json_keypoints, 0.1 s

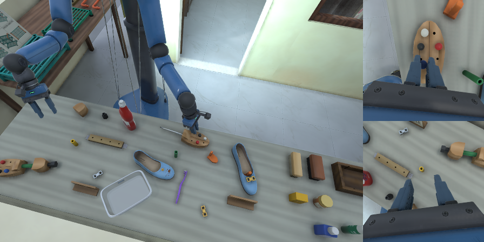R 654 8 233, 31 39 -87, 78 -62 0, 45. L 362 622 88, 3 30 -95, 100 -8 0, 16. Base. Camera 836 719 980, -48 -18 -86, -42 91 5
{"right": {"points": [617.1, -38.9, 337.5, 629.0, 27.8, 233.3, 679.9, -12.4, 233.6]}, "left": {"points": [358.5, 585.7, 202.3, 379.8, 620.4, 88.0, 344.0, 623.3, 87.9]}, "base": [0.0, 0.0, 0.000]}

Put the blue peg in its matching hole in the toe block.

{"right": {"points": [617.4, -39.0, 337.3, 629.3, 27.7, 233.1, 680.2, -12.5, 233.3]}, "left": {"points": [355.9, 589.1, 182.6, 368.6, 625.6, 68.6, 348.7, 627.0, 68.6]}, "base": [0.0, 0.1, 0.000]}
